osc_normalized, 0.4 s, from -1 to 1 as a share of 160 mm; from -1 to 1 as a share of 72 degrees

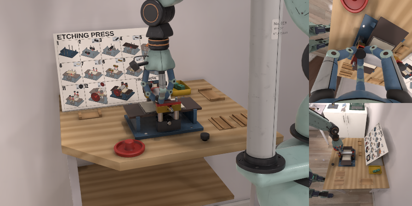R 361 266 124, 0 -1 -100, 99 -14 0, 22, tips 0 -19 146, 17 9 146, -17 10 145. Base. Camera -558 561 482, 89 -27 -36, -30 -95 -2

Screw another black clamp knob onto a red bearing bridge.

[-0.003, 0.004, -0.001, 0.002, 0.002, -0.719, 0.89, 0.000, 0.000, 0.000, 0.000, 0.000, 0.000, 0.000, 0.000, 0.000, 0.000, 0.000, 0.000]
